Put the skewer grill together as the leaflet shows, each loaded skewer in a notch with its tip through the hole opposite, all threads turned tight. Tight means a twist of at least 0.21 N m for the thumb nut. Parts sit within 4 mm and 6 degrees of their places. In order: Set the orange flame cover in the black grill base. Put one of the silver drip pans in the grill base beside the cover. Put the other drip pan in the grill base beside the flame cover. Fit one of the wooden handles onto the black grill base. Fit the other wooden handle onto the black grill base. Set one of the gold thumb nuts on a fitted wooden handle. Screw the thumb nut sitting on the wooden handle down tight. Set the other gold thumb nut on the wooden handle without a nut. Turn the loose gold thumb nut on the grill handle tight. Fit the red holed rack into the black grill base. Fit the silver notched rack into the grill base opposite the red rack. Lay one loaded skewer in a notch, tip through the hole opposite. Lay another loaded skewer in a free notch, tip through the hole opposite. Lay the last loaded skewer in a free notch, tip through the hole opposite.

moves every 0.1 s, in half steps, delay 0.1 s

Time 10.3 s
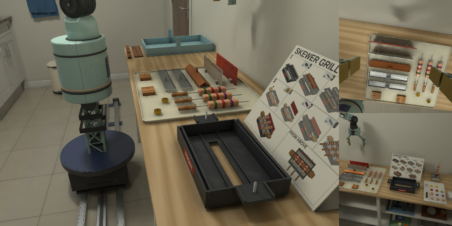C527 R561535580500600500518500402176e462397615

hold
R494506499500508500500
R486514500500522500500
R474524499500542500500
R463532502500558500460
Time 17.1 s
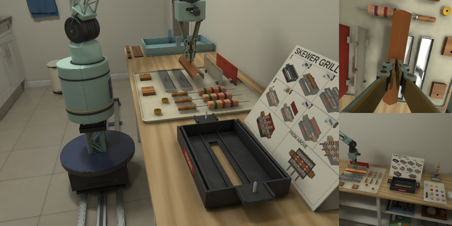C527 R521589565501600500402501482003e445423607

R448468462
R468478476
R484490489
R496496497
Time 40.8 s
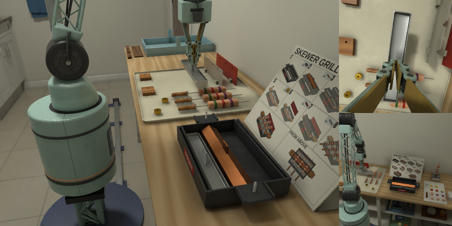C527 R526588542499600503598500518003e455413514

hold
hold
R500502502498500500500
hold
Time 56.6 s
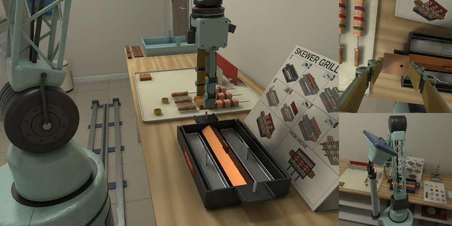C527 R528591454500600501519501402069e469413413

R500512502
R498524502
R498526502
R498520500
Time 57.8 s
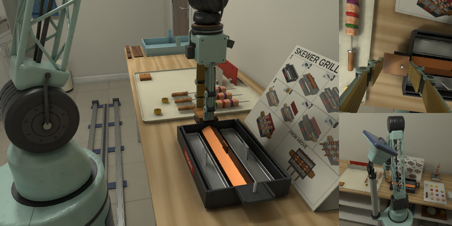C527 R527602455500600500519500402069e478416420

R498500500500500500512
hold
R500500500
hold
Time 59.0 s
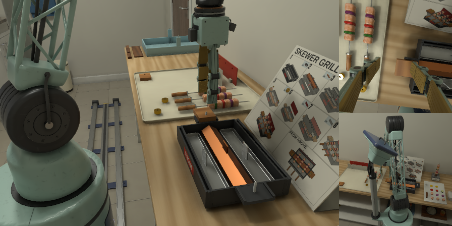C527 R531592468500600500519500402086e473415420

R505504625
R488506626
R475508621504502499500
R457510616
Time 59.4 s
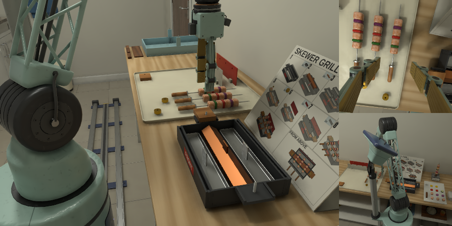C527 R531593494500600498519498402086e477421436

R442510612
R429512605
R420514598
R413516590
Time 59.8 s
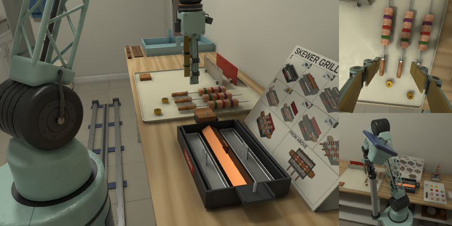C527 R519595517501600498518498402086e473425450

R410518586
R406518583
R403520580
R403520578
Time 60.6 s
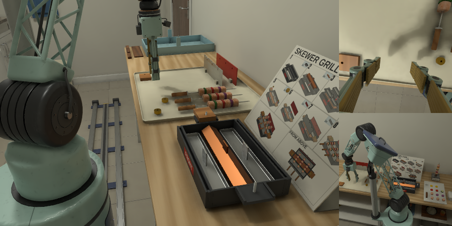C527 R480603551502600498518498402086e456433472

R461512536
R483506517
R495504505
hold
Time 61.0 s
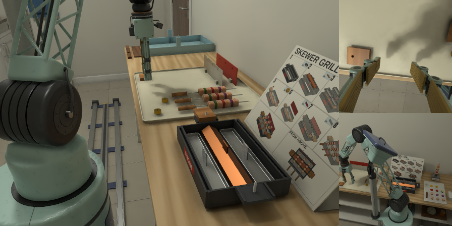C527 R473605558501600499517499401086e452436478

hold
hold
B500508500
B501523500
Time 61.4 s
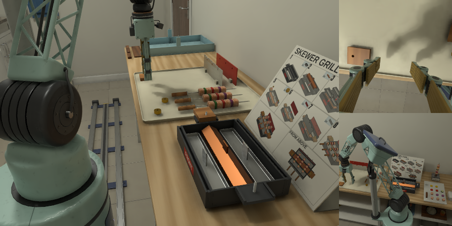C527 R473605558500600500517500401086e453436478

B501538500
B500548500
R498500502 B501551500
B501547500
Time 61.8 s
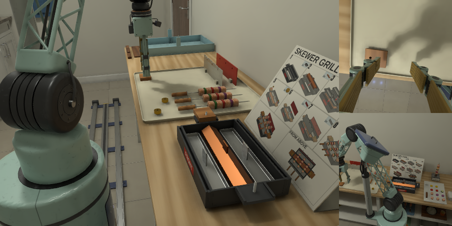C527 R470605574500600500517500401086e450435491

B501536500
B501520500
hold
hold
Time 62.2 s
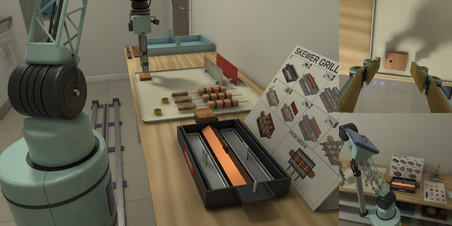C527 R468605588500600499517499401086e447436508

hold
hold
hold
hold
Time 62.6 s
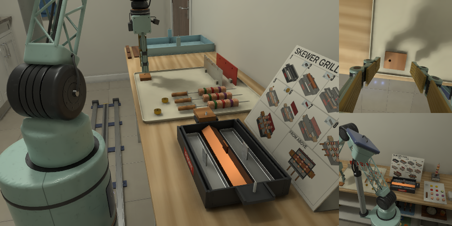C527 R468605587500600500517500401086e447436507

R500514500
R500528502
R500536502
R498534500
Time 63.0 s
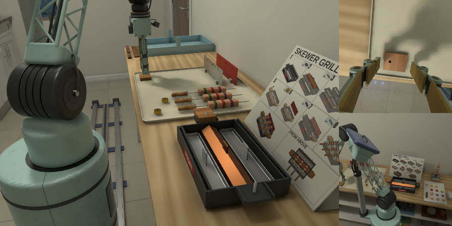C527 R468609587500600500517500401086e448437509

R498530500
R500526500
R500512500
hold
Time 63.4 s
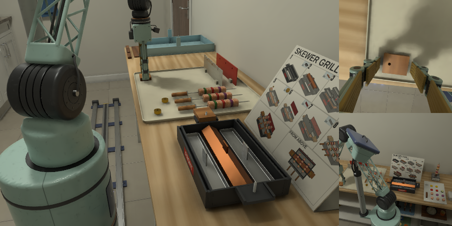C527 R468615587500600500517500401086e449440513

hold
R500500500500500500460
R500500500500500500460
R500500500500500500460
hold
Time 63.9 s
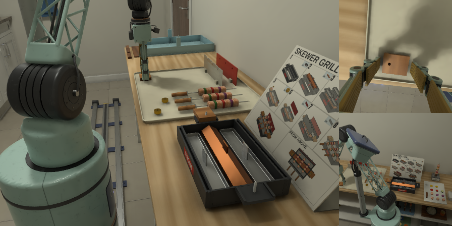C527 R467615587500600500517500401086e449440513

R500500500500500500460
R500500500500500500490
R500500500500500500490
R500500500500500500490
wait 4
R502480500
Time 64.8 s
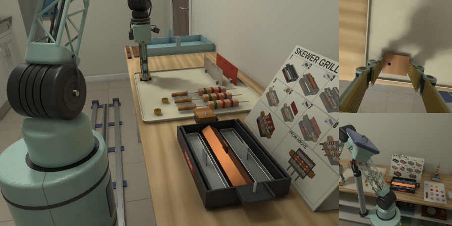C527 R467615587500600500517500401069e449440513

R507460497
R529440485
R556438471
R584448452
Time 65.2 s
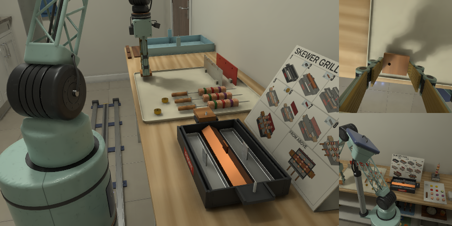C527 R470607586500600500517500401069e449436508

R598468440
R604482429
R603484425
R598486418
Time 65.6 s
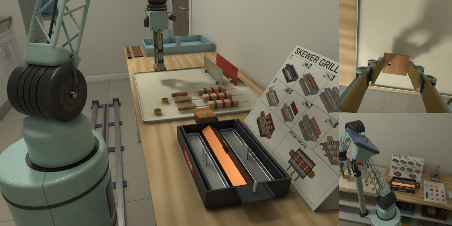C527 R490599574498600501517501401069e458431496

R593488411
R586488405
R578488400
R571488395
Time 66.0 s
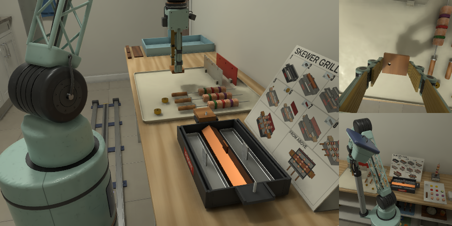C527 R509596555498600502517502401069e467427484

R566490390
R556488386
R549490383
R541490379494498497500
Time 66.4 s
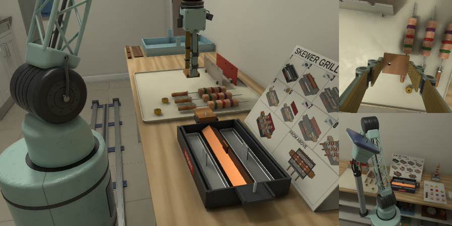C527 R524593532499600502517502401069e472422470

R535490378
R528490375
R524492374
R518492373
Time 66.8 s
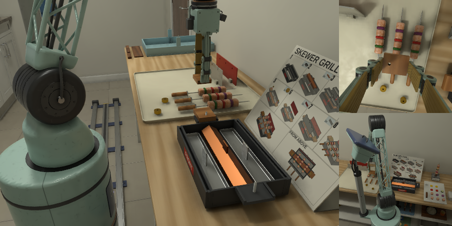C527 R532591506499600502518502402069e472418455

R514492373
R510492372
R508492372
R504494371
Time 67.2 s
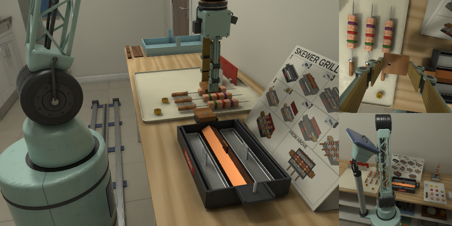C527 R535589479500600503518503402069e469414440

R502494370
R502494374
R501494376
R501496380
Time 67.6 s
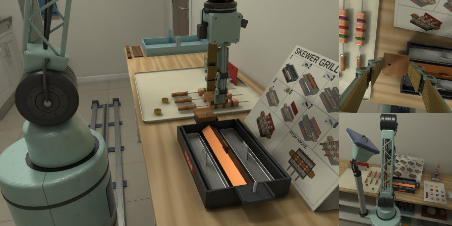C527 R536587452500600503518503402069e465411428

R500496382
R500496382
R502498383
R504498383
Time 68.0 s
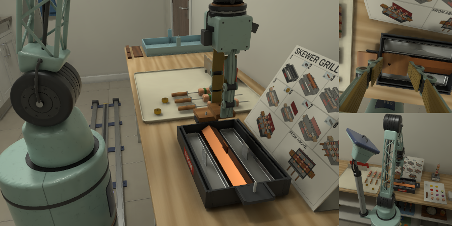C527 R536586427500600503518503402069e462410418

R506498383
R506498383
R509498380
R513498378
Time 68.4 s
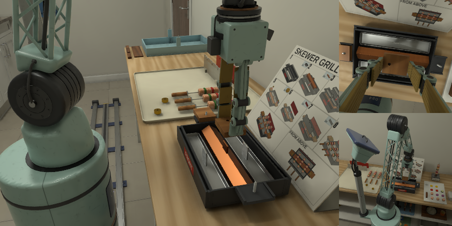C527 R537586402500600503518503402069e463410410

R520500376
R524504376
R526516387
R524528409494498501500
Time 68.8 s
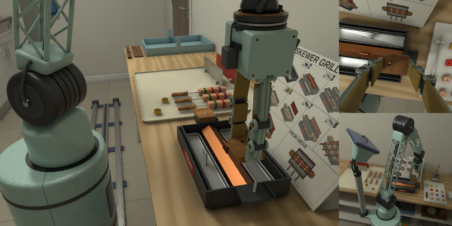C527 R541585376500600503518503402069e468412400

R518536442
R509534473
R503520492
hold
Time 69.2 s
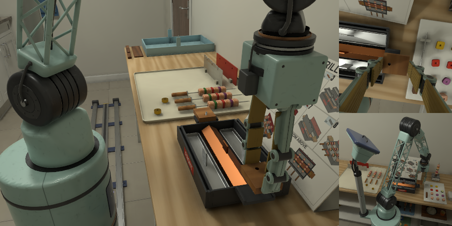C527 R545592362499600502519502402069e477416391

R500500502498500500500
R500500500
hold
hold
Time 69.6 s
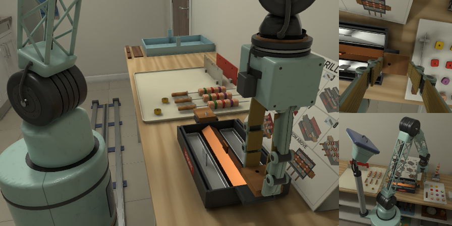C527 R545593362500600500518500402069e477416392

R502510500
R502520502
R502524502
R500518502
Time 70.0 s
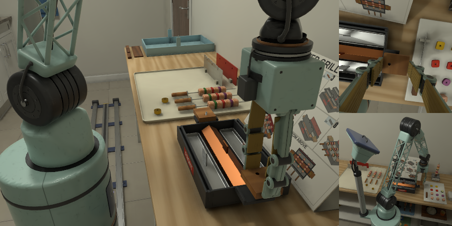C527 R545595362500600500518500402069e479417391

R500522500
R500528500
R500528498
R500522500
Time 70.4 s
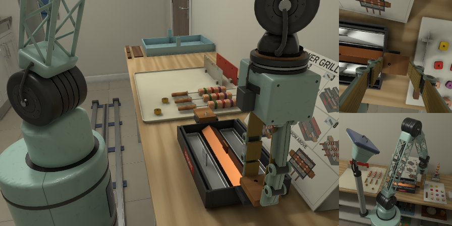C527 R545600362500600500519500402069e483419389

R500512500
hold
hold
R500504500500500500512
hold
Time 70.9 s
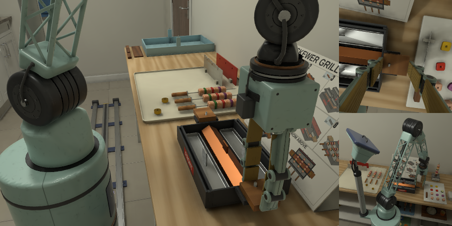C527 R545602362500600500518500402069e485420388

hold
hold
R500490500
R500472500
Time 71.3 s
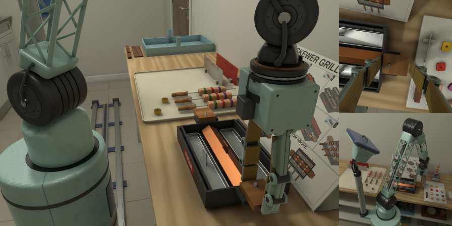C527 R545603362500600500518500402081e486420388

R482458499500496500500
R456456498500486500500
R428468495500478500463
R408488494500472500500
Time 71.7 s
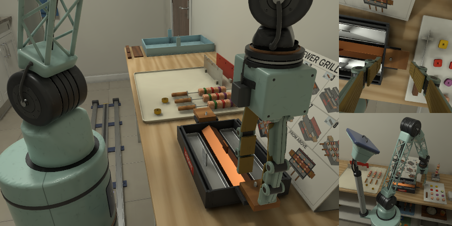C527 R541596362500600500523500403081e477416391

R414504495500472500500
R438512497500480502500
R466512498499490504500
R488506498499496504500
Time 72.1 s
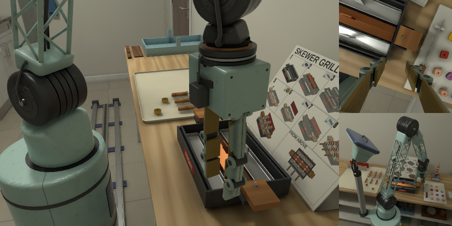C527 R524595361502600500541499409051e465412393

hold
hold
R500502500
B500501500
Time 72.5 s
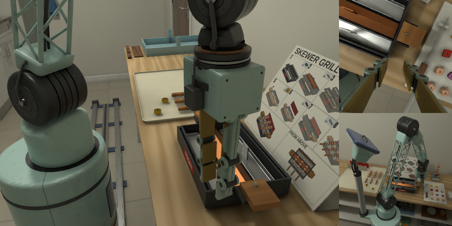C527 R522596361501600500542500409044e465412392

B500505500
B500512500
B500520500
B500527500
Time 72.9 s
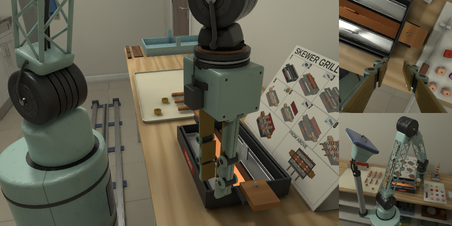C527 R522596363500600500542500409044e465412394

B501533500
B501539500
B500544500
B501549500
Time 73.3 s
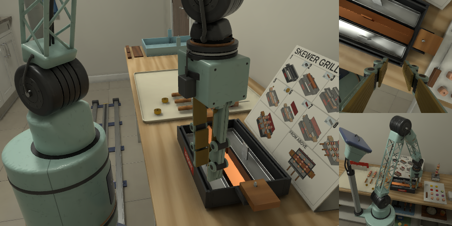C527 R519596376500600500542500409044e463412408

B502554501
B501558501
B500561500
B501564500
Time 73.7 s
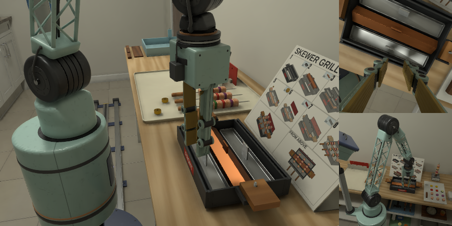C527 R515596399500600500542500409044e458412430

B502567500
B501569500
B501569500
B502569501
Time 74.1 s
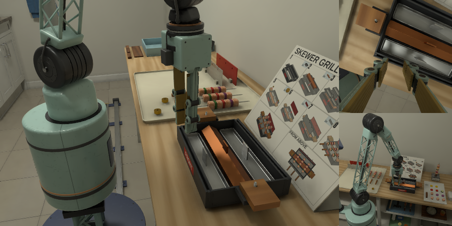C527 R510596427500600500542500409044e453412458

B501569501
B501568500
B502567500
B501564500
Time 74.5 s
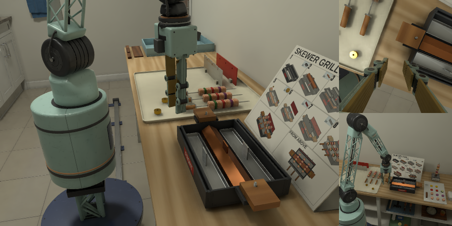C527 R504596456500600500542500409044e448412487

B501561500
B501557500
B501553501
B501549501
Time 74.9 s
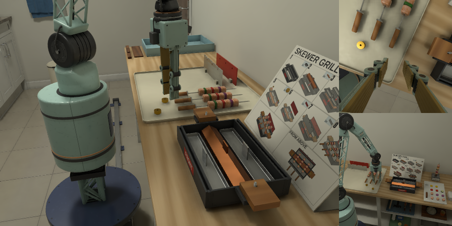C527 R500596483500600500542500409044e443412513

B501544500
B501538500
B501532500
B501525500
